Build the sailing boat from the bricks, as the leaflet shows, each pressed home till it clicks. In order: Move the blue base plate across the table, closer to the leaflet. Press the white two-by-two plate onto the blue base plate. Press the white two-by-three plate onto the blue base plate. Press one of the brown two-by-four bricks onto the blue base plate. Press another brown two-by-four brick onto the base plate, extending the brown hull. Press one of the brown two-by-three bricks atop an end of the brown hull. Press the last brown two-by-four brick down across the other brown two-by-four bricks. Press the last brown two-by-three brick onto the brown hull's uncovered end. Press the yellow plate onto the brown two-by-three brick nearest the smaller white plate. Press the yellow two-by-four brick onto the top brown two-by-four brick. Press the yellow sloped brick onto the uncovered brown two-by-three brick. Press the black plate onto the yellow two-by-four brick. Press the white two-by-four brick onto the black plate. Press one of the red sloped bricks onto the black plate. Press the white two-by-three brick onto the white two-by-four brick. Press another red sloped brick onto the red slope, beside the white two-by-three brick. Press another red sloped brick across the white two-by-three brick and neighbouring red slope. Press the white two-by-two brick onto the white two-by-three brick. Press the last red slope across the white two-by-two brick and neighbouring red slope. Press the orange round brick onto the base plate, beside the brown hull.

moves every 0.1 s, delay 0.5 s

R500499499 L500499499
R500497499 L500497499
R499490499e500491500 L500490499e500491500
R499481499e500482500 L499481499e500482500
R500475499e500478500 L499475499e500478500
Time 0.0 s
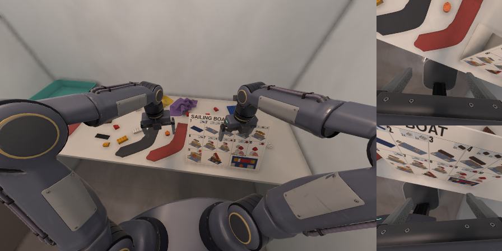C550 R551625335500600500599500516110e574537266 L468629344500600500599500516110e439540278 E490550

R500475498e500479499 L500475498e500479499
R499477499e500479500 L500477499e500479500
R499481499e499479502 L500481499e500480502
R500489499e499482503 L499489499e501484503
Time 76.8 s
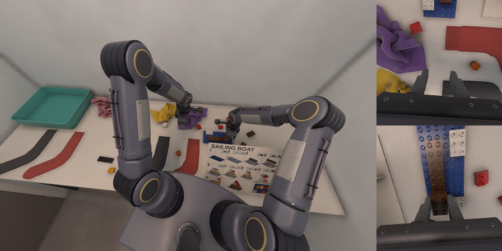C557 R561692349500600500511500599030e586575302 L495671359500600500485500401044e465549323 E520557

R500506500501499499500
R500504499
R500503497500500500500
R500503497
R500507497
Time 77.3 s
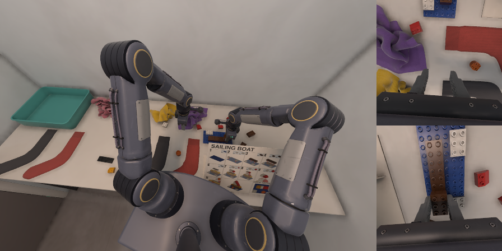C557 R561693349500600500511500599030e586576303 L495671359500600500485500401044e465549323 E520557

R500512497
R500513497
R500511497
R501506497
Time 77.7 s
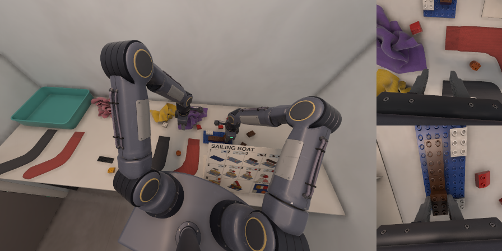C557 R562694349500600501511499599030e586576303 L495671359500600500485500401044e465549323 E520557

R501502498
R501501498
hold
hold
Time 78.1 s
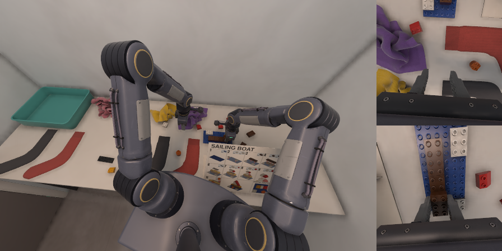C557 R562695350501600501511499599031e586577304 L495671359500600500485500401044e465549324 E520557

hold
R501498498
R501496498
hold
R500499499
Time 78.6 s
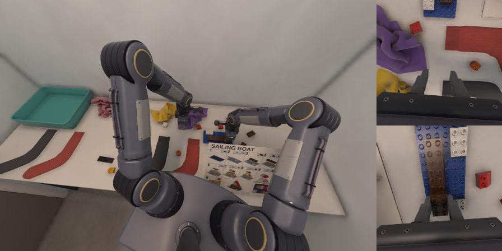C557 R562695349500600501511499599030e586577304 L495671359500600500485500401044e465549323 E520557

R500502499
R500503498
R500503498
R500503497
R500508497
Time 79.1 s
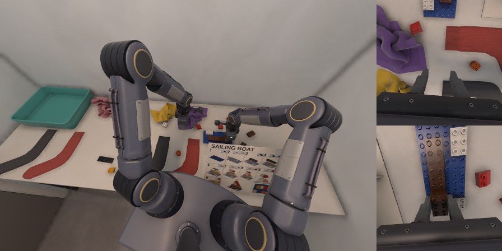C557 R562694349501600501511499599030e586576303 L495671359500600500485500401044e465549323 E520557

R500512497
R500513497500500499500
R500512497
R500508498
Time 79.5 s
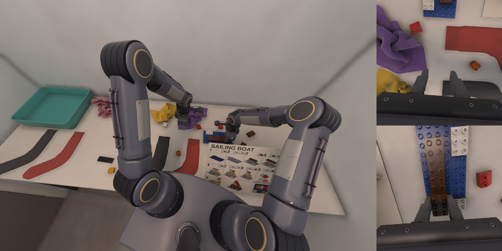C557 R562695349500600501511499599030e586576303 L495671359500600500485500401044e465549323 E520557

R500504498
R500500499
hold
hold
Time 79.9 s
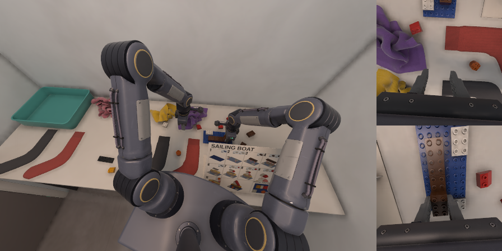C557 R562695350500600502510498599031e586577304 L495671359500600500485500401044e465549324 E520557

hold
hold
hold
hold
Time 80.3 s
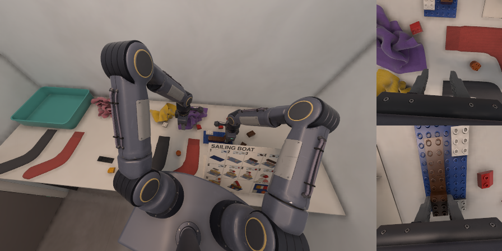C557 R562696349501600501511499599030e585577304 L495671359500600500485500401044e465549323 E520557

R501500499
hold
hold
hold
R500500499500500500515
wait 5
R500493499
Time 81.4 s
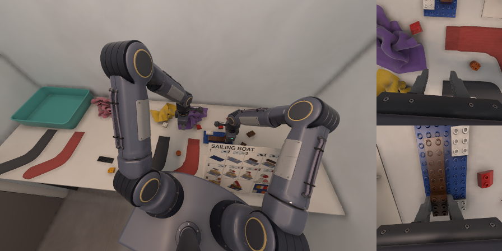C557 R562696349501600501511499599030e585577304 L495671359500600500485500401044e465549323 E520557

R500484499
R504479497500496500500
R511480494499488500500
R521487489499478500500
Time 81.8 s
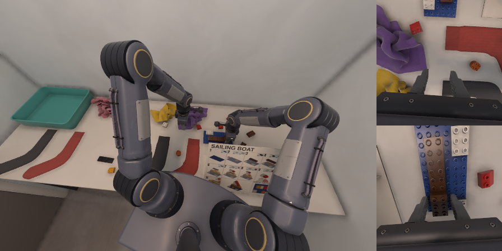C557 R562696349501600501511499599045e585577304 L495671359500600500485500401044e465549323 E520557

R529494485499469501500
R533500483500463501500
R534504483500461500500
R531508484500464500500
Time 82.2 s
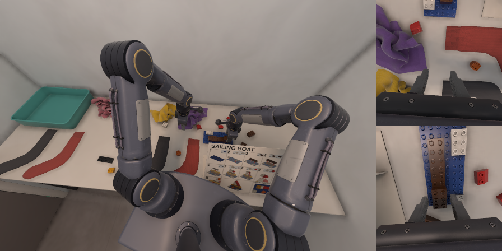C557 R564689348501600500502500600045e588572300 L495671359500600500485500401044e465549323 E520557

R527511486500467500500
R518512490500474500500e520514491
R510512494499482500500
R504509497500490500500
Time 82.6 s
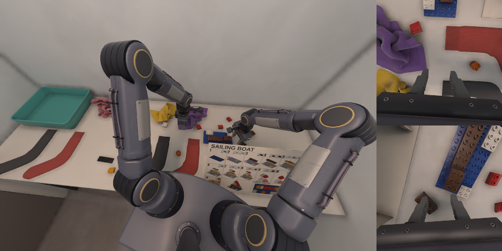C557 R578688341500600500453500588045e601573292 L495671359500600500485500401044e465549323 E520557

R501503499500496500500
hold
hold
hold
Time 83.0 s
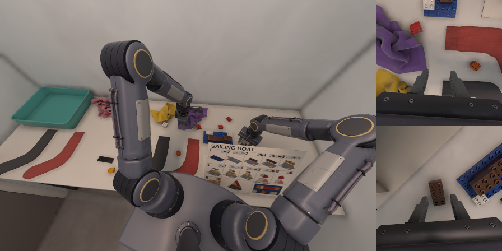C557 R586693337500600500422500562045e609578288 L495671359500600500485500401044e465549323 E520557

R499508499501500500500
R499516499
R499517499
R499513500
R500507499
